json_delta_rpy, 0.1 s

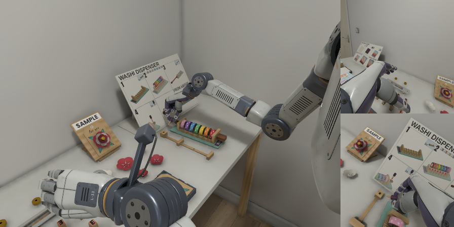R 606 -390 75, 11 16 -98, 99 -11 10, 3, tips 15 32 124, 17 58 126, 6 43 70, -10 41 62, -22 39 56. L 540 171 254, 61 -50 -61, -77 -56 -30, 96, tips 15 12 123, 21 -106 124, 4 -106 125, -13 -107 122, -28 -104 102. Base. Camera 221 396 597, 39 -78 -50, -90 -43 -3

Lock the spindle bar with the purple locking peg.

{"right": {"position": {"x": -1.5, "y": -2.9, "z": 1.0}, "rotation": {"roll": -4.2, "pitch": -2.2, "yaw": 7.4}, "grip": 0.01}}
